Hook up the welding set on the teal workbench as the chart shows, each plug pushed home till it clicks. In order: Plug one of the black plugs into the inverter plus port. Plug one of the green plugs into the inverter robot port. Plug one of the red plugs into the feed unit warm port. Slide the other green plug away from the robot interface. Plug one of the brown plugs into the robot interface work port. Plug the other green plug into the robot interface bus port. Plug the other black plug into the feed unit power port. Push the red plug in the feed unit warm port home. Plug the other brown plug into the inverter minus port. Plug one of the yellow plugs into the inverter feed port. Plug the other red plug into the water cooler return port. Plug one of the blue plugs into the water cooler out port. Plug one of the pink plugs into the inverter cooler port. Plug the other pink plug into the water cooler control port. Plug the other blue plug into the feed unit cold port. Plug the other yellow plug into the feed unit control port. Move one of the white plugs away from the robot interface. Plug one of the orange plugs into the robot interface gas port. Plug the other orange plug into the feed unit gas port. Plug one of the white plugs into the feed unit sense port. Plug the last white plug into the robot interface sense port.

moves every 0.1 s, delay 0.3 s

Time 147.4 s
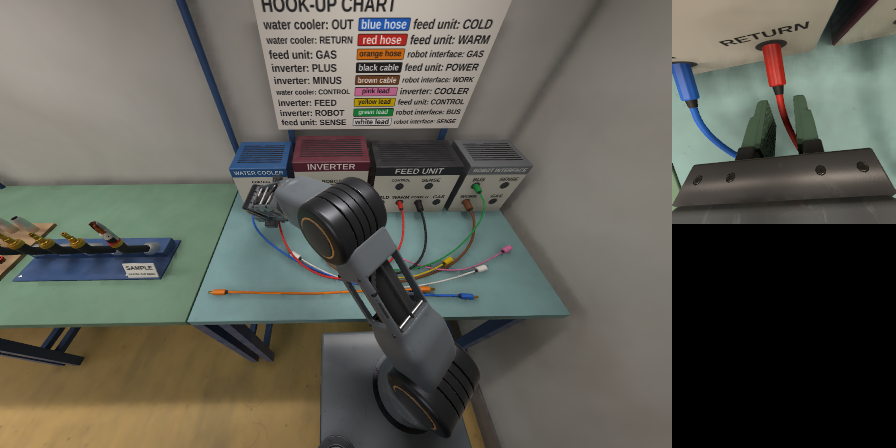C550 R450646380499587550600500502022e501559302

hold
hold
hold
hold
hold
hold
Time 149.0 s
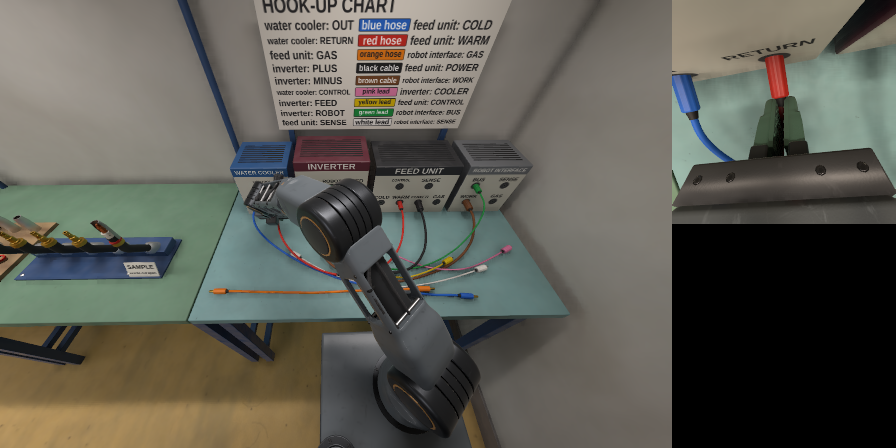C550 R449646383500587549600499502006e500561305

R501500499502500501522
R500500500
R500500502
R500500502
hold
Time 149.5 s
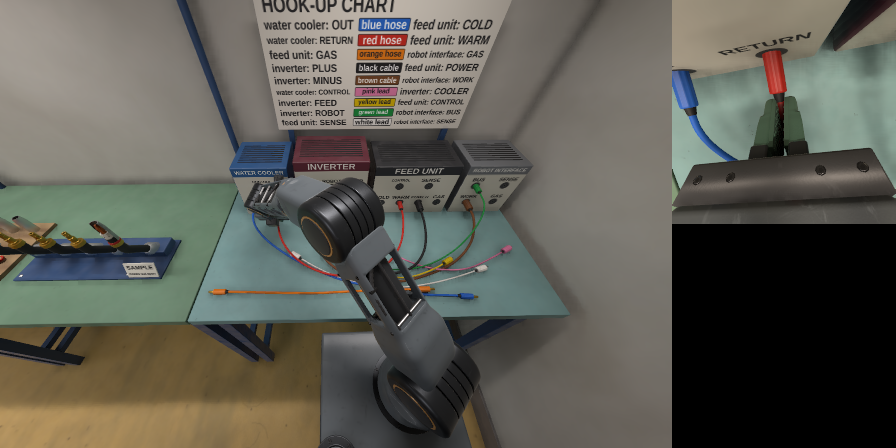C550 R450646381499587549600500502006e501560303

R498500499
R498498498
R500488496
R506477494
R523474494500503500500
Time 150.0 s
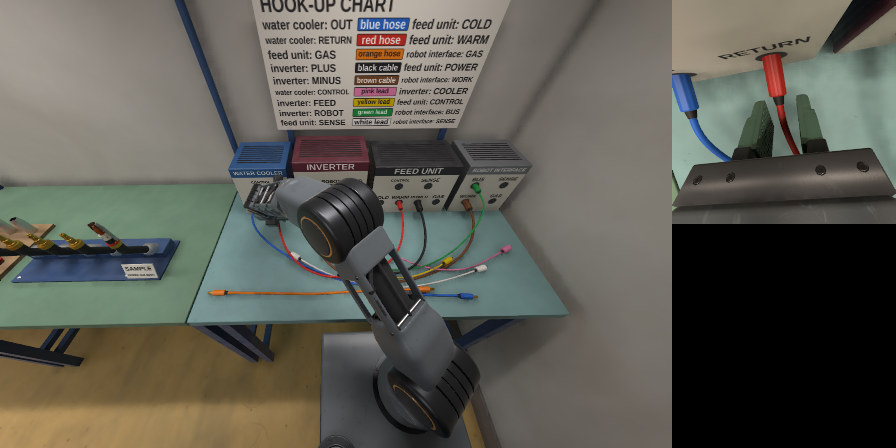C550 R449646381499587550600500502028e500560303

R541477494499507500500
R549479494499508500500
R551480493499508500500
R551482493499509500500
R551484493499509499500
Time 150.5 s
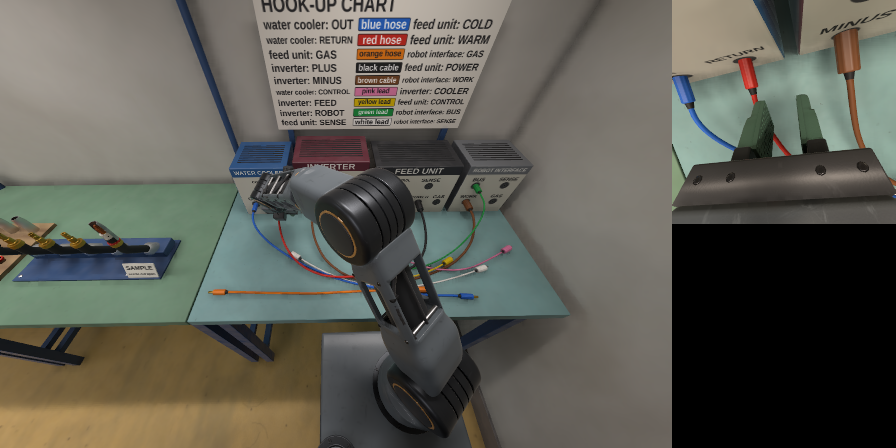C550 R461635378502587550600500495028e508552298

R552487492498509499500
R553490492498509500500
R553494492499509500500
R553498491499509500500
R554501491499509500500
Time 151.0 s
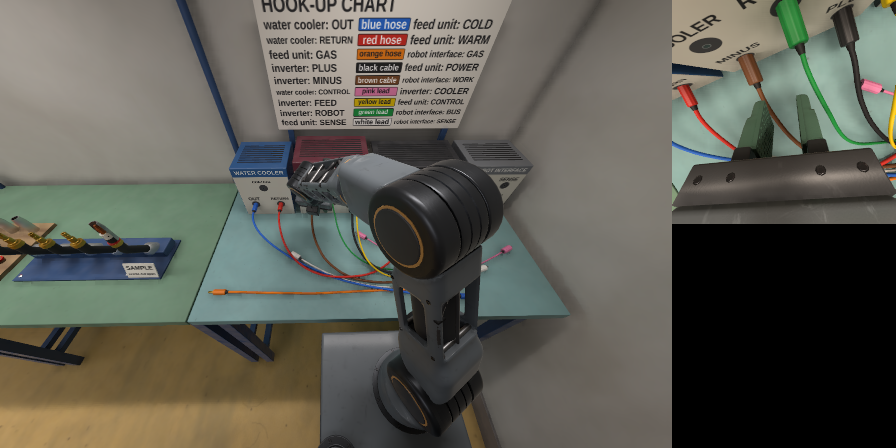C550 R490626374510588547598500479028e523542288

R554503491499509500500
R553503491499509500500
R554504490499509500500
R554504490499509500500
R553504491499509499500
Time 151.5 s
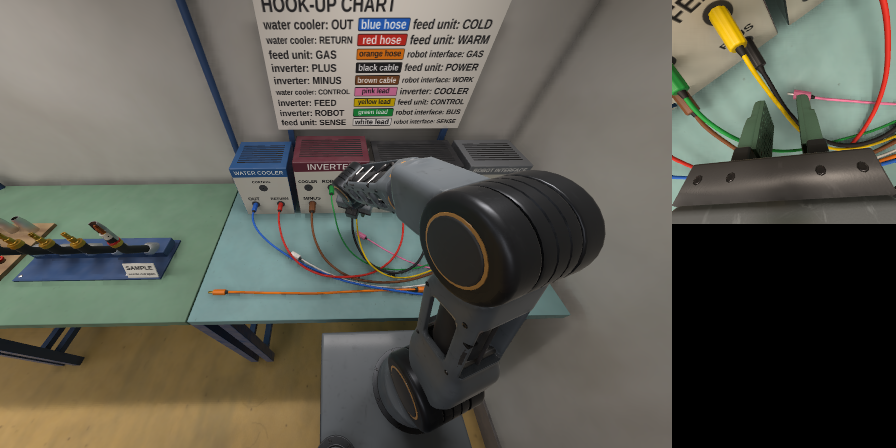C550 R519625369516589543593501463028e533537279

R554504491499509499500
R554505491499509500500
R554505490499509500500
R554504490499509500500
R554504491499510500500
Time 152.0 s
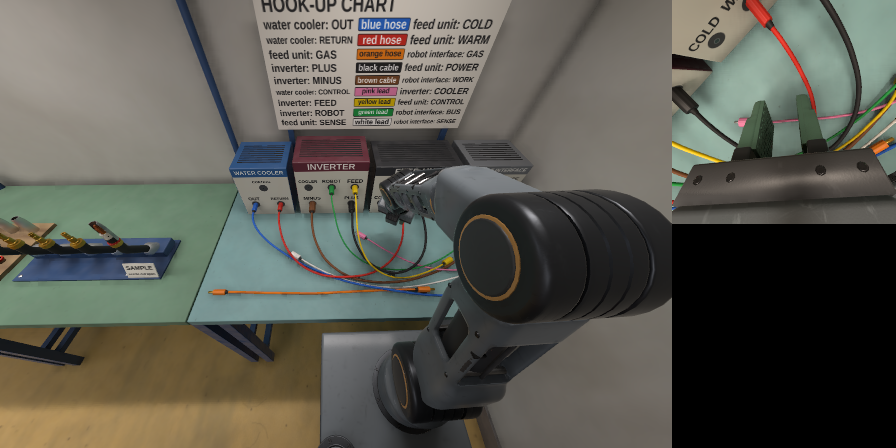C550 R548627364523589538586500448028e539536274

R554504491499510500500
R554504491499509500500
R554504490499509500500
R554505491499509500500
R555505491499509500500
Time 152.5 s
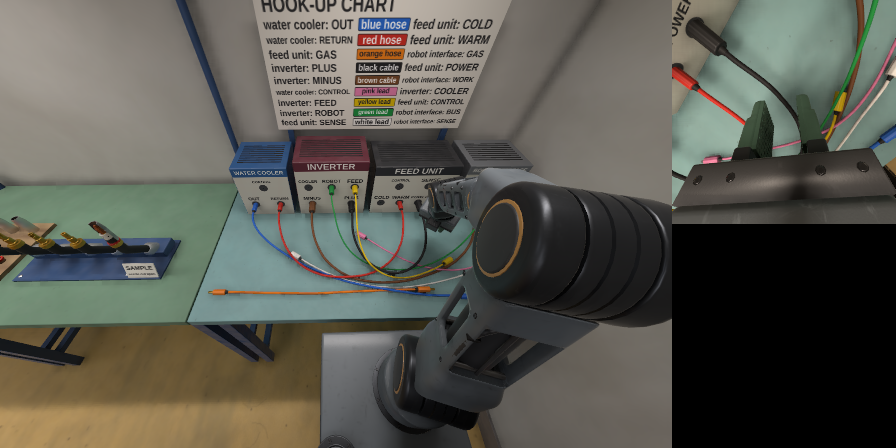C550 R578630359528590532575500434028e543536275

R555506492499509500500
R554507494500509500500
R552512497500509500500
R551517498499509500500
R550522499499508501500
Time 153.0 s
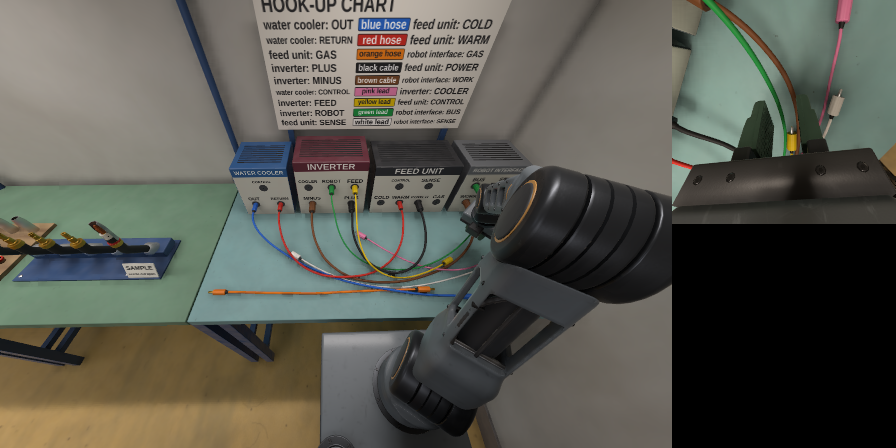C550 R607633354531591526563500423028e552539281

R547524499500508501500
R538521500500506500500
R527515501500505499500
R515509500
hold
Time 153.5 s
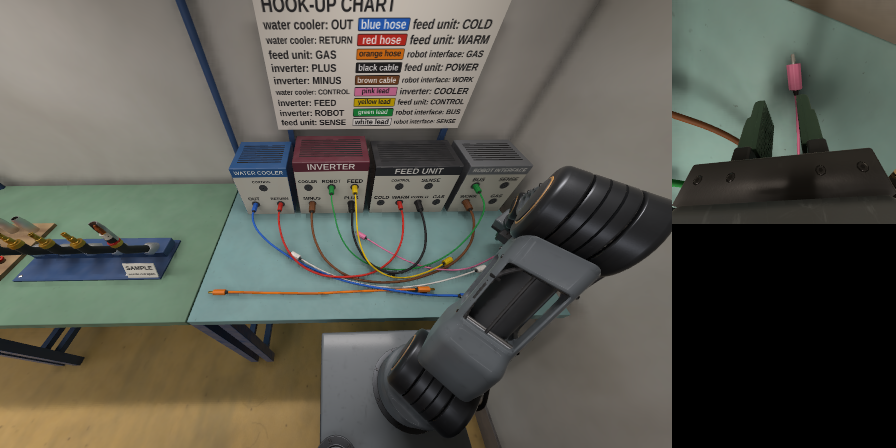C550 R633643353533592520551501414028e567547292

hold
R500500501
R500501501
R499507500
R498514499500501500500
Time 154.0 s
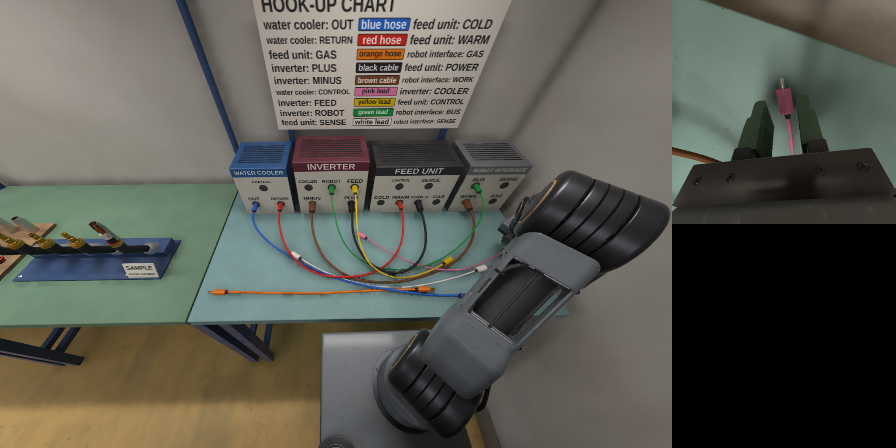C550 R638646353535592519548500412028e572550295

R498516500
R499514500
R500512500
R500510500
R500506500
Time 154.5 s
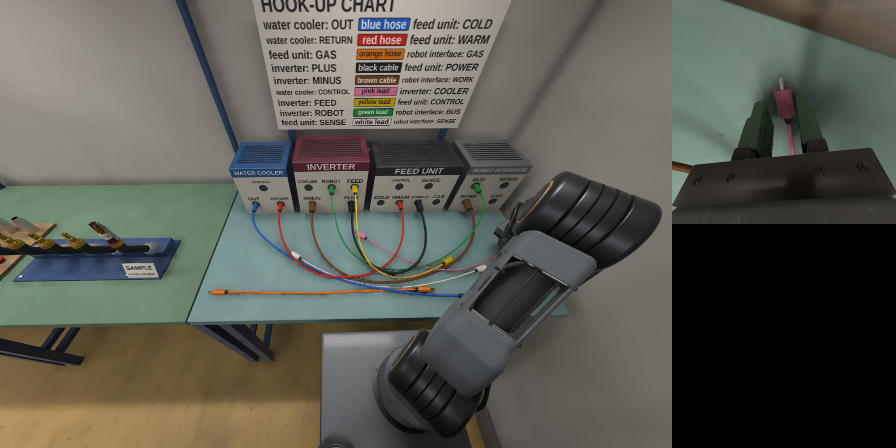C550 R638652353535592519547500412028e574552296

hold
hold
R500500500500500501472
hold
hold
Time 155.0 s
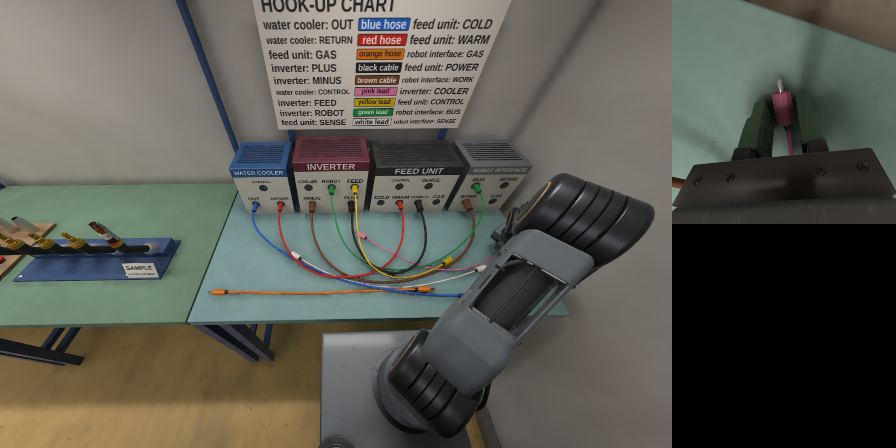C550 R638656353535592519547500412028e575554298

hold
hold
hold
hold
hold
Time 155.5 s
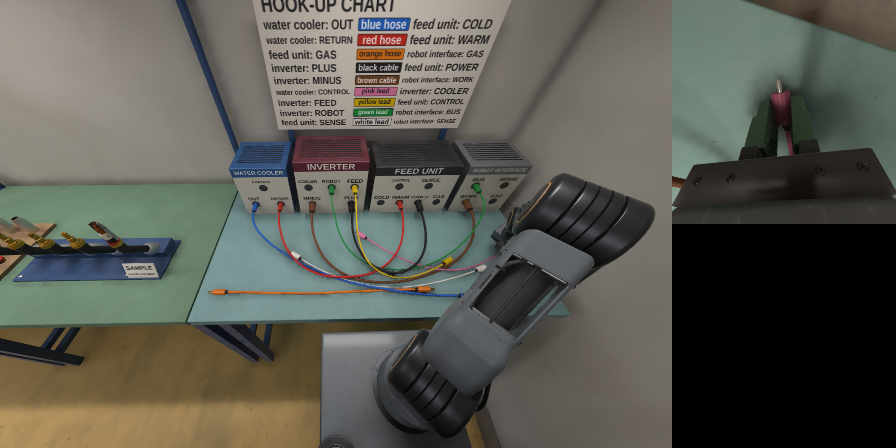C550 R638656353534592519547501412017e575554298

R500498499
R500488498
R500476497500500499500
R500463499501500497500
R501454502502500495500
R503450504503500494500
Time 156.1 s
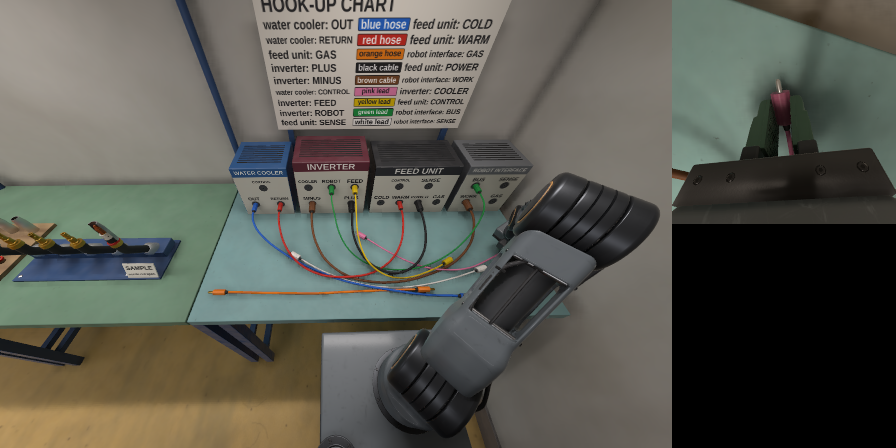C550 R638652352534592519547500412016e575553297

R504448504504499494500
R505448504504498493500
R506448504504497492500
R506449504504496492500
R506449503505496492500
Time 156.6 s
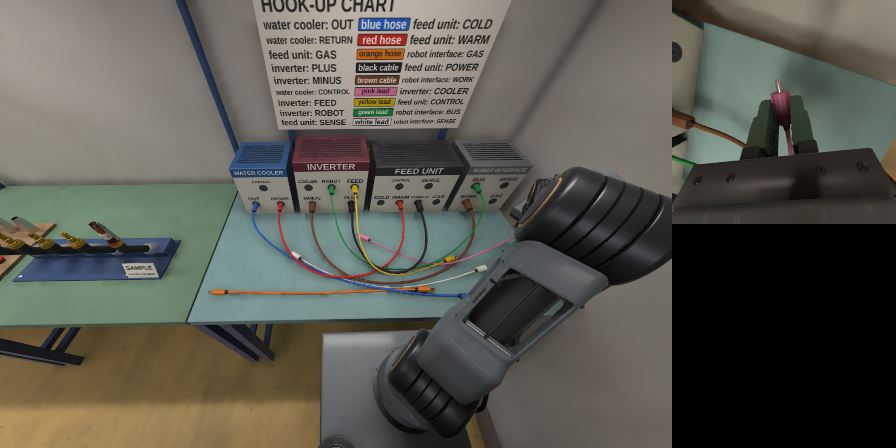C550 R639626354543587524548500412016e566545288

R506447504505496492500
R506448504505496492500
R505449504506497491500
R504448504507497490500
R504447504507496490500
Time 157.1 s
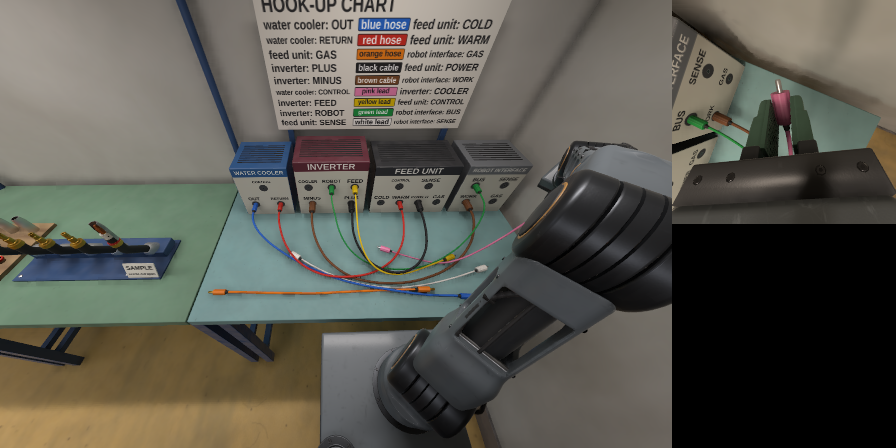C550 R643597356554577535555500416016e558540280

R504447504507496491500
R503448505507496491500
R503447505507496490500
R503446504508496489500
R502446504509496489500
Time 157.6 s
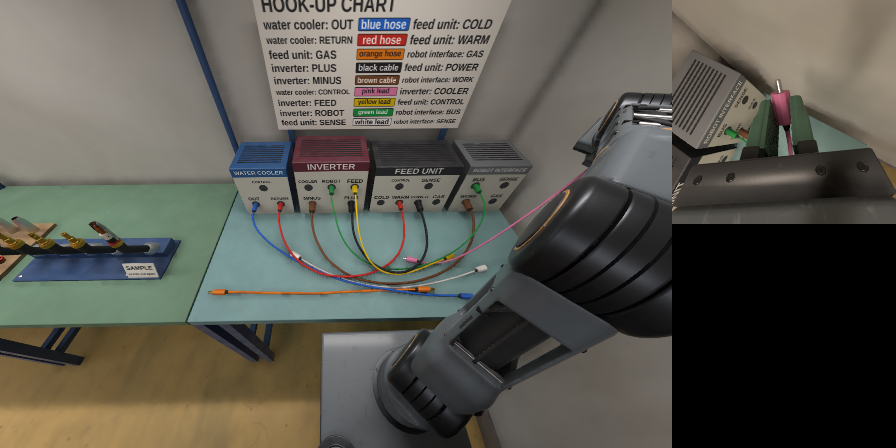C550 R645568358563561548560500420016e553538275

R502447504509496490500
R502450504508496490500
R501460503507497492500
R500470503505498494500
R500484502503499497500
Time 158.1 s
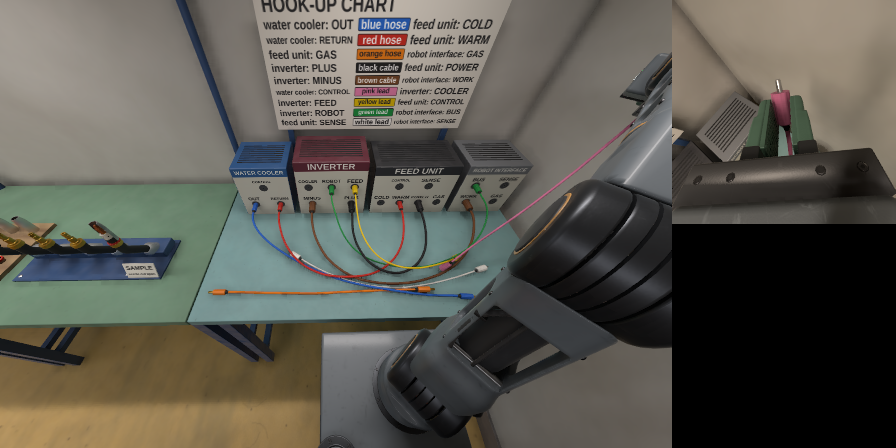C550 R647538361569540561566500425016e552537273

hold
hold
hold
hold
hold
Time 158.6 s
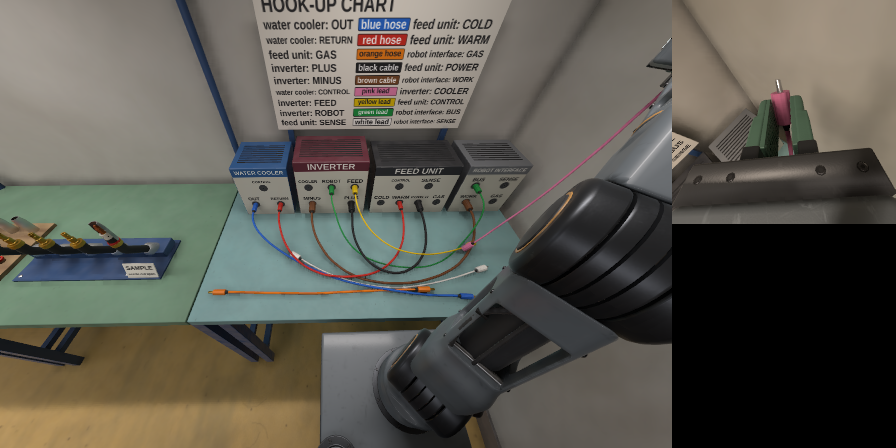C550 R647528362570531565568500427016e553537274

hold
R494497499500499500500
R488494498500498500500
R482491497500497500500
R479490497500497500500
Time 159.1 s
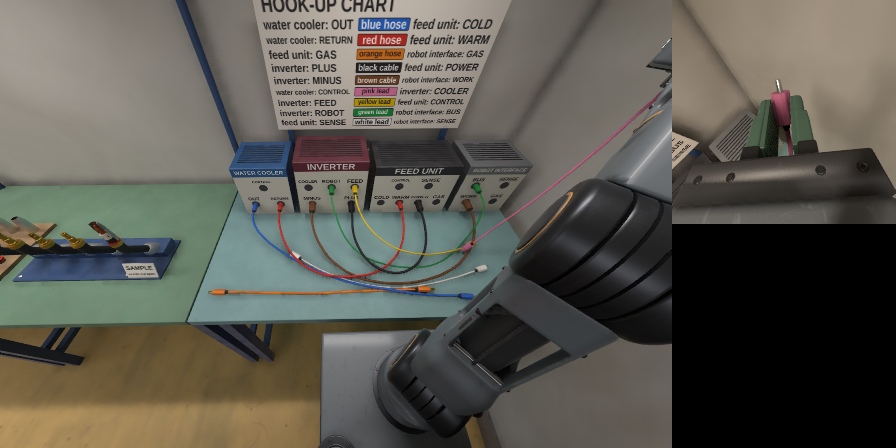C550 R647528362569531565568500427016e553537274

R474487496500496500500
R470485495500495500500
R466483495500495500500
R462481494500495500500
R457481494499493500500
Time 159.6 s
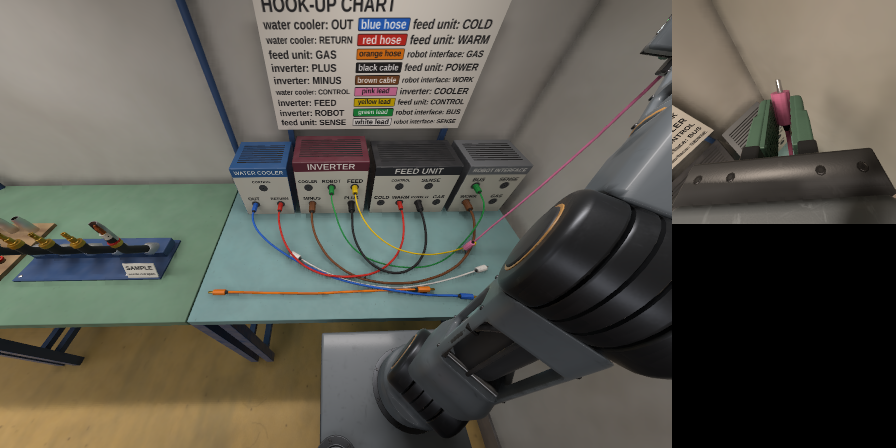C550 R635522360565530569573500431016e547536269

R454480495499492500500
R451482497500491501500
R449484499500490501500
R447486502500488500500
R446489504500487500500
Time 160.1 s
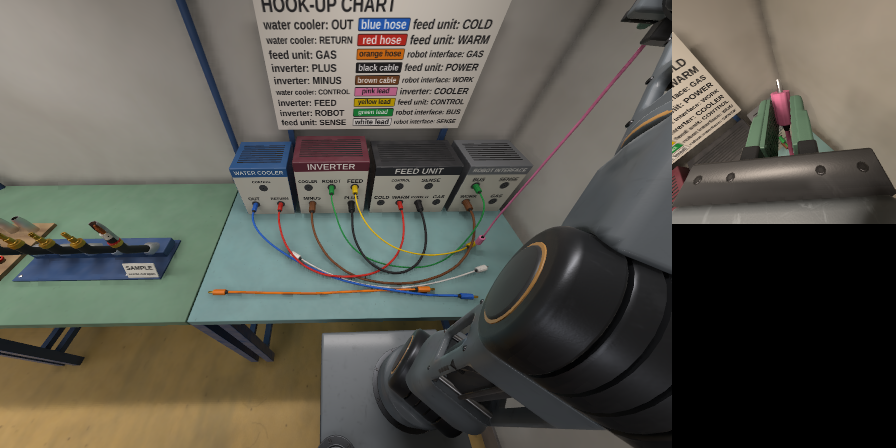C550 R612511357557531577581499441016e538535260

R446494507500487500500
R445496509500486500500
R445498510500485501500
R445500509500484501500
R444500507500483500500
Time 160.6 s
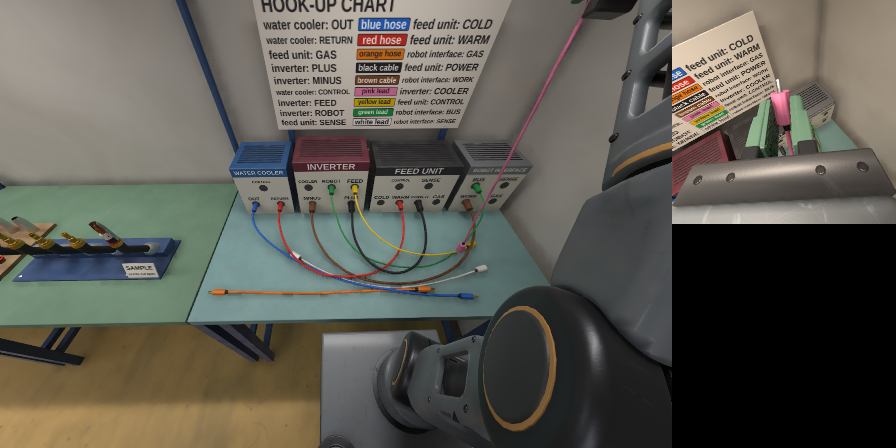C550 R582505359538531587592499460016e535536251

R444500505500483500500
R444500503500484500500
R444500501500484500500
R444500499500484500500
R444500497500483500500
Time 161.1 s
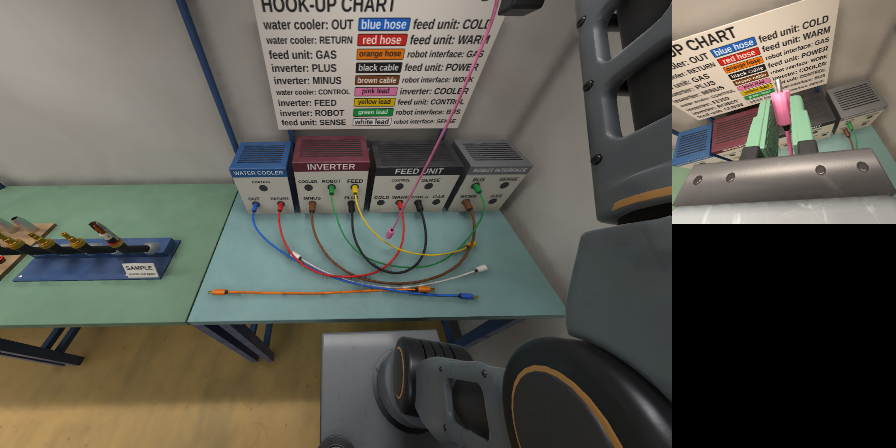C550 R551505363511531595599500489016e537537245

R443501495500483500500
R444501494500484501500
R445500493500484501500
R444500493500484500500
R444500493500485500500
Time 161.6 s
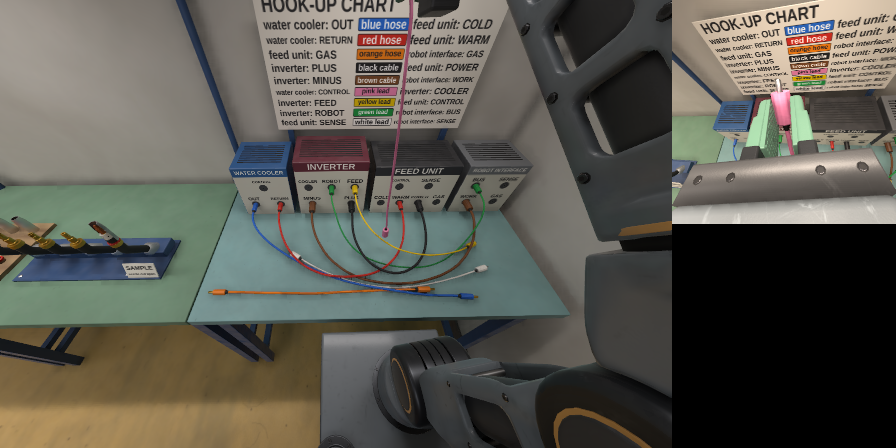C550 R521505361483531594598499518016e543537244

R443500493500485500500
R444500493500485500500
R444500493500485501500
R444501492500486501500
R445502491500487500500
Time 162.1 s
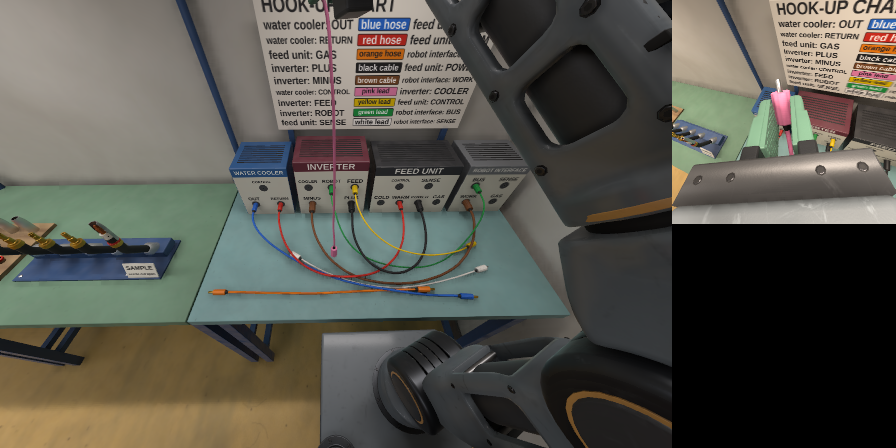C550 R490505356458531585590499544016e546536250

R445504490500488500500
R446506490500489500500
R446508489500490500500
R447509489500490501500
R448510488500491501500
